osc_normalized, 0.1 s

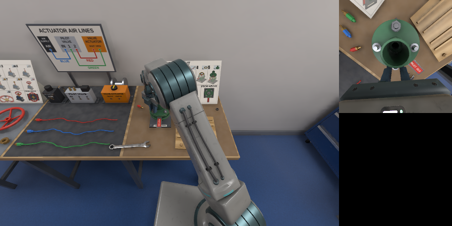R 542 336 134, 0 0 -100, -51 -86 0, 21. Base. Camera 1 162 740, 65 10 -75, 14 -99 0

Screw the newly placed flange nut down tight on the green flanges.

[0.000, 0.000, -0.007, -0.001, 0.001, -0.320, 0.99, 0.000, 0.000, 0.000]
